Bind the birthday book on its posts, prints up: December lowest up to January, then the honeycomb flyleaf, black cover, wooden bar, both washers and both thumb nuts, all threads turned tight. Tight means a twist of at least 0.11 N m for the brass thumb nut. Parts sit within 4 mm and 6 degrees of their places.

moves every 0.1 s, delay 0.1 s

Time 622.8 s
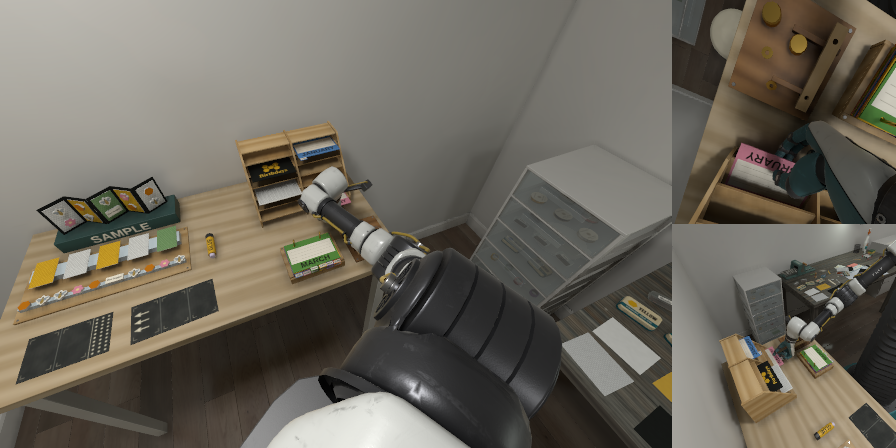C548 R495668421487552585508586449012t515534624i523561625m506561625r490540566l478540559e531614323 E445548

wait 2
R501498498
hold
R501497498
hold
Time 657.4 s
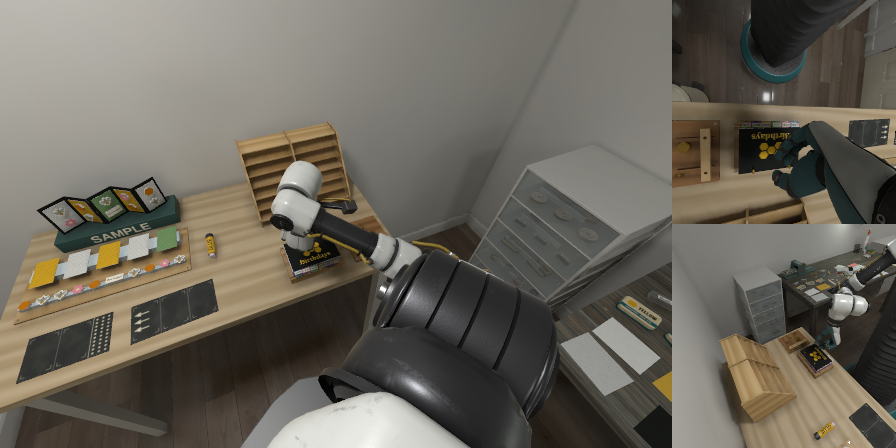C548 R482642369508576565470564429013t515533624i523561626m506561625r490540566l479539560e547611320 E445548

R495498510487514507500
R495498510488514507500
R495499510488513507500
R496500510489513507500
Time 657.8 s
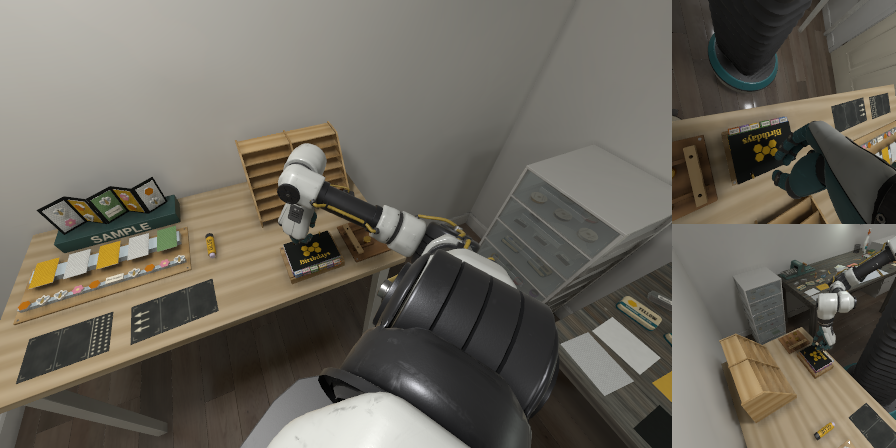C548 R481642372512586549451548427013t515533624i523561626m506561625r490540566l479539560e548603327 E445548

R496501511489513507500
R496502511488514507500
R496503510488514507500
R496504511488514506500
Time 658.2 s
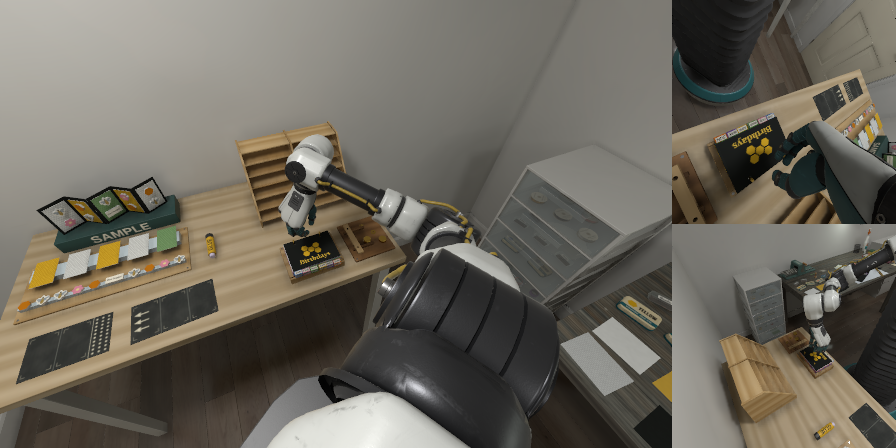C548 R479644376511594532434531431013t515533624i523561626m506561625r490540566l479539560e548600330 E445548

R496505511488513506500
R496506510488514507500
R496506510488514507500
R497507510488514507500
